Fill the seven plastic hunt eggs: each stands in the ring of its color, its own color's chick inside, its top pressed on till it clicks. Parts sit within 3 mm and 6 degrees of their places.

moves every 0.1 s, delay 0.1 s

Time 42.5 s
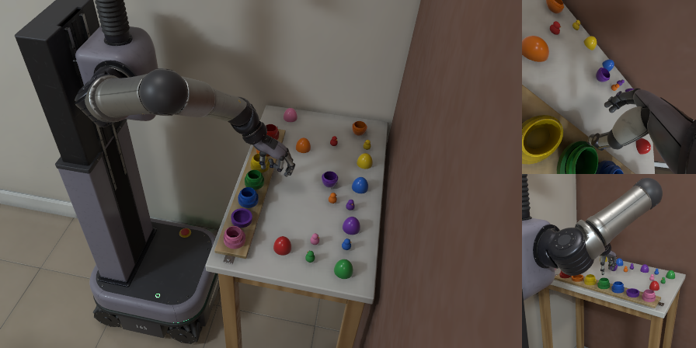C544 R512727488499600500595501469052t512507605i520572605m505572605r491533555e453637446

R566498504e526515524
R565499504
R561499503
R554500503
R541504502
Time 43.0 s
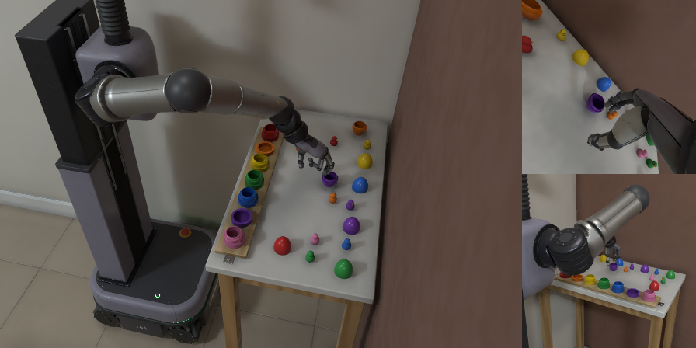C544 R537727489499600500595501469052t512507605i520572605m505572605r491533555e463642455

R528507502
R516507501
hold
hold
R500500501
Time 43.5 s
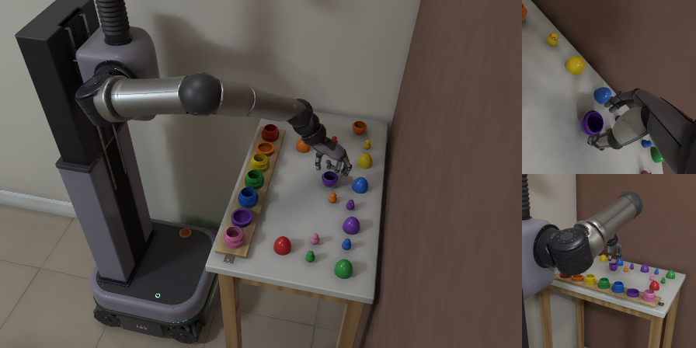C544 R547730489500600500595500469052t512507605i520572605m505572605r491533555e468648461

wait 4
R499498501
hold
hold
R499509501
R499518501
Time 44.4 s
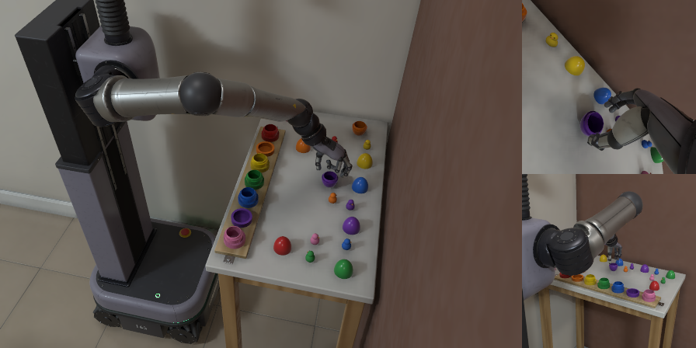C544 R547729489500600500595500469052t512507605i520572605m505572605r491533555e468648461

R499522501
R499518501t500503500i500496500m500496500e503511500
R499512501t500511500i500488500m500488500
Ri500488500m500488500
Rt500510500i500490500m500489500
